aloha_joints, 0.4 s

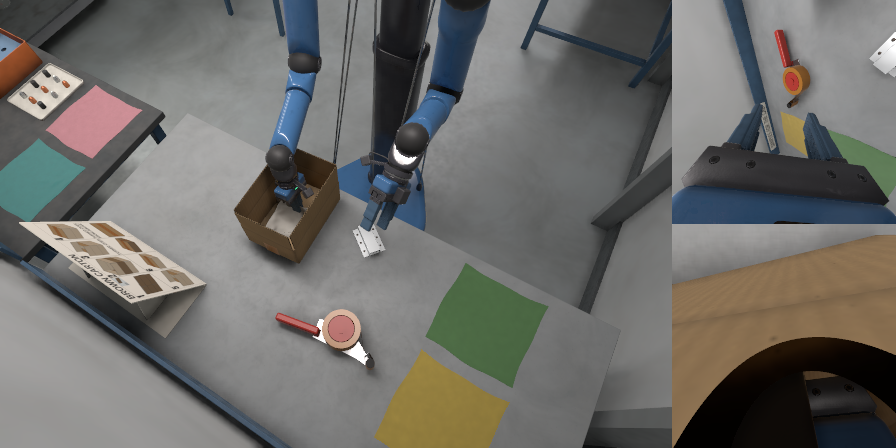R joints -19 2 85 8 -79 107, 446 -56 40, 9 18 -98, -100 -1 -10, 3. L joints 6 -14 135 4 -74 65, 485 240 293, 74 0 -67, -63 34 -70, 59. Torso joints 827. Base. Camera 894 430 1239, -34 -26 -90, -52 85 -5
[0.098, -0.239, 2.356, 0.074, -1.284, 1.139, 0.62, -0.334, 0.037, 1.491, 0.140, -1.382, 1.872, 0.04, 0.827, 0.000, 0.000, 0.000]

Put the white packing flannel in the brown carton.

[0.098, -0.240, 2.357, 0.074, -1.284, 1.139, 0.62, -0.336, 0.035, 1.481, 0.139, -1.382, 1.864, 0.00, 0.827, 0.000, 0.000, 0.000]
